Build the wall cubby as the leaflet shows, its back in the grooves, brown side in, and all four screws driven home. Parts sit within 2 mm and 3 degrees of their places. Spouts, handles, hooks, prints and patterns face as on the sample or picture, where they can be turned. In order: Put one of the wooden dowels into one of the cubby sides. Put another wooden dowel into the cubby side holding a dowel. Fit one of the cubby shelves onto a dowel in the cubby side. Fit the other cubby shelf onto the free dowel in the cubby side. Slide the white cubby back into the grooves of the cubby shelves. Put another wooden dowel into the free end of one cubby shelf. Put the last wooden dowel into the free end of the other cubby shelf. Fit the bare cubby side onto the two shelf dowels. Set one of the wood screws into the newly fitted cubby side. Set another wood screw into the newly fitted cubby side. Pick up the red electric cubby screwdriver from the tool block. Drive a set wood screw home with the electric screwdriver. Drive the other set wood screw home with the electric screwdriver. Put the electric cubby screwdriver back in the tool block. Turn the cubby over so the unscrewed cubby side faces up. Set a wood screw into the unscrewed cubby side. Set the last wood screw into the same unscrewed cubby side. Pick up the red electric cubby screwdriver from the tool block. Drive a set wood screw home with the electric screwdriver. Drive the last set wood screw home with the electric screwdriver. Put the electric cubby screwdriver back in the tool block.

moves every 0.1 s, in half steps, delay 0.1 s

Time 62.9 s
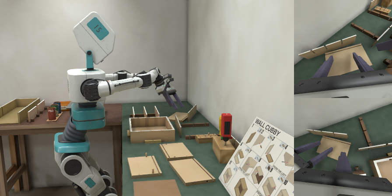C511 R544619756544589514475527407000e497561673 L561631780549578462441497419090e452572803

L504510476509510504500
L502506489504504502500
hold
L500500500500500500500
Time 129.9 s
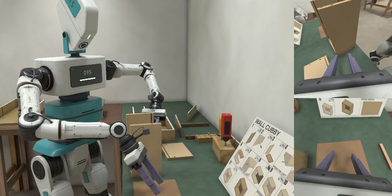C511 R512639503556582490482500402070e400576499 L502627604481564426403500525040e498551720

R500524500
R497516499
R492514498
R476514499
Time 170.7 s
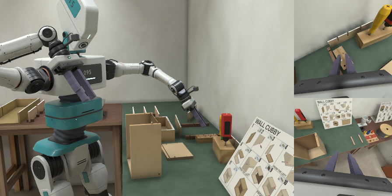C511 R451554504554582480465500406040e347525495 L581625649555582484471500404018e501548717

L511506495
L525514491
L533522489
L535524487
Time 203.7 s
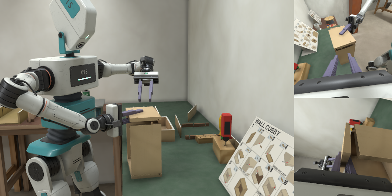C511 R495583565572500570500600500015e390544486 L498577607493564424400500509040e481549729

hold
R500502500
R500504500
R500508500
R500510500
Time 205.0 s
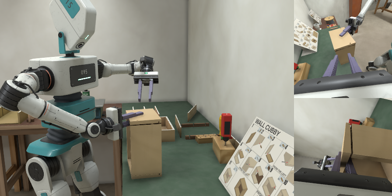C511 R495586565572499570501600500015e392546486 L498577607493564424400500509040e481549729

R497532499495500515500
R496540500495500518500
R494542499495500518500
R494544499494500520500
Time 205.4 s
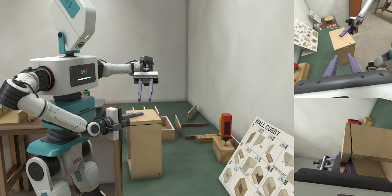C511 R495586565572500570500600500015e392545486 L498577607493564424400500509040e481549729

R494544499e499496498
Le500494500
hold
hold
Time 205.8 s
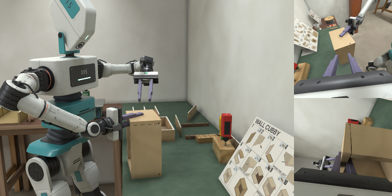C511 R495586565572501570499600500015e392546486 L498577607493564424400500509040e481549729

R494548499492500521500
R494552499492500524500
R493554500
R493556500490500525500
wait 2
R494544499493500519500 L526516512503488501478
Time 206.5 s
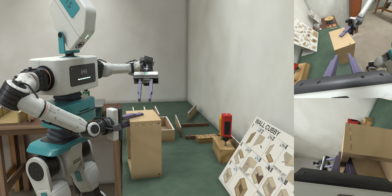C511 R495587565572501570499600500015e392546486 L498577607493564424400500509040e481549729

R497532499495500515500 L552532526504476502500
R497518499496500509500 L570544536505466504500
R499508498498500504525 L583552545508460505500
R500502500500500500500 L591556551509456506500
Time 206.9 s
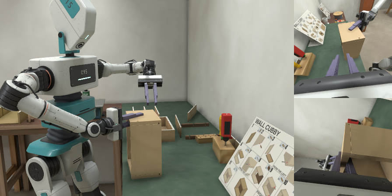C511 R495587565572500570499600500015e392546486 L509585613507567426401498489019e477549732

R499498498500500500500 L594558554509454506500
R494496494 L592560555509452504500
R487498487 L593560557509452504500
R472502475 L594560559508452505500
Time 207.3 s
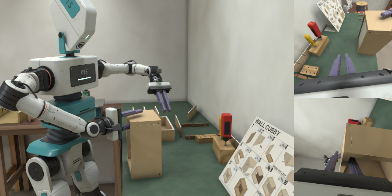C511 R494586564572500570500600500040e391546486 L529598626528572437411495455018e474549734

R460502464 L593560557508452505500
R448500452e429504496 L591560558509452504500e510510494
R442504446499500498500 L591560558510452505500
R443512444495502496500 L589560558510452505500
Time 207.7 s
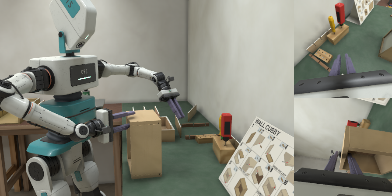C511 R485586555572500569500600500040e380545485 L550611639545577454433496426018e476552732

R452518450489504493500 L587558559508454505500
R462530458479506490500e442512509 L576552553508458505500
R470542464472508489500 L563542543507466503500e527516468
R480552468466510488500 L546530528506476501500
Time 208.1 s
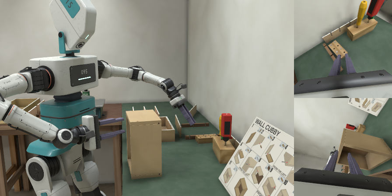C511 R475592544575504566505599488040e365546486 L567623651553581475460498408018e483557725

R486554471461512487500 L530516517503484501500
R490554473456514487500 L513510509503492501500
R493548471455514488500
R496540467451514491500 L500500500
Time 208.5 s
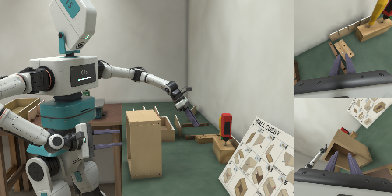C511 R472603538582515556512590458040e358548487 L573626655555582483469500405018e486558721

R496532464450514492500
R496514460447514495500
R494498457447512498500
R492478458451510501500
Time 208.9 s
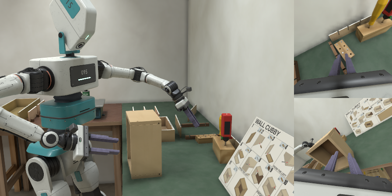C511 R471608529588529538511566426040e352548490 L573626655555582483469500405018e486558721

R491466456456508502500
R491462460464506504500
R493470474477504505500
R495474482485502502500
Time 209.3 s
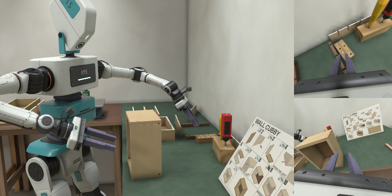C511 R469601521589540523505541409040e342544494 L573626655555582483469500405018e486558721

R498474485487500501500
R495474484488500503500
R496476486489502502500
R496476486489502502500
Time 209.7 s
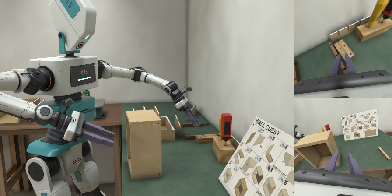C511 R468596518588544518503532405040e341536495 L573626655555582483469500405018e486558721

R493466481486500504500
R488454477483500506500
R487444475481498507500
R485438472481498507500
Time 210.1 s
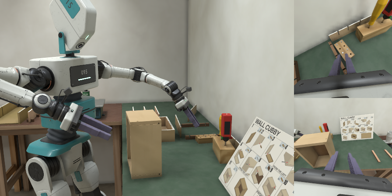C511 R466588513587549512502521402040e340524498 L573626655555582483469500405018e486558721

R485432472482496509500
R483426473483494511500e549346599
R482432478484492512500e548376602
R481442481487492513500e526424583
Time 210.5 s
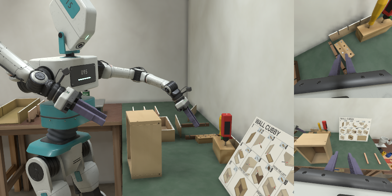C511 R462573507582557508504507400040e348492514 L573626655555582483469500405018e486558721

R482450478490492511500e494470551
R484460482494494509500e479496523
R489472486494496506500e480502510
R495486492e490502504
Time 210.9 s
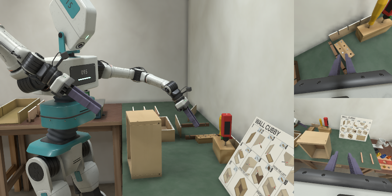C511 R459564504577563508509501400040e349482527 L573626655555582483469500405018e486558721

Re497502499
R499500498500500500500
hold
R500500500 L502502499
L512508497
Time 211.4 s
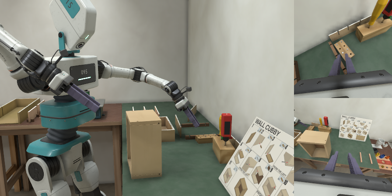C511 R458562503576564508510500401040e348482527 L573626655555582483469500405018e486558721

L523514492
L530520488
L533524489
L530526491
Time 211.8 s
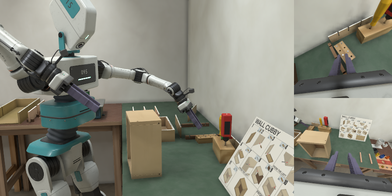C511 R458562503576564508510500401040e348482527 L577629653555582483469500405018e488560717

L522526493
L512524497
L506518498500500500482
L502512499
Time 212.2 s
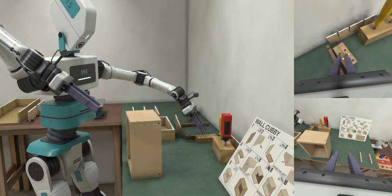C511 R458562503576564508510500401040e348482527 L582635652554582483469500405018e491563713

L500508500
hold
L500502500
hold
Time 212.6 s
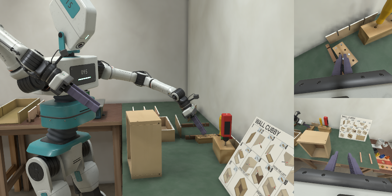C511 R458562503576564508510500401040e348482527 L582637652554582483469500405006e491564712

hold
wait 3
L500498500
L500494500
L500486500
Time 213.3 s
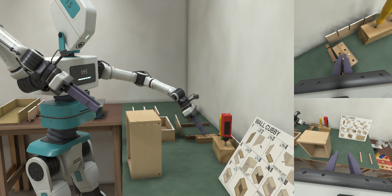C511 R458562503576564508510500401040e348482527 L582637652554582483469500405006e491564712

L500476500
L501466502
L499460498
L492456491
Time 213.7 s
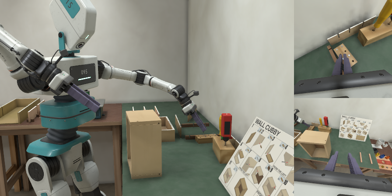C511 R458562503576564508510500401040e348482527 L582631652555582483469500405006e491562713

L482452483500504500500
L468448468498510501500
L454448453498512501500
L443446439498516501500
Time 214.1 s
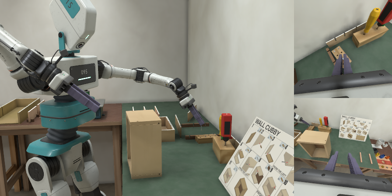C511 R458562503576564508510500401040e348482527 L577620646553582479465500406006e490559715

L435444427498518501500
L434444421498520501500e509482492
L434444419498520501500e514482484
L435442420498518501500e517486475
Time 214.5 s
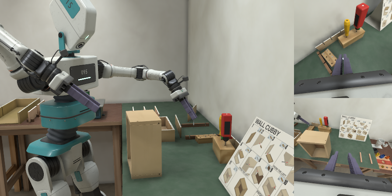C511 R458562503576564508510500401040e348482527 L563608630550582472452499412006e491556715

L436440417498518501500e520486468
L439440418499516498500
L440440420501516497500
L440440420501516497500
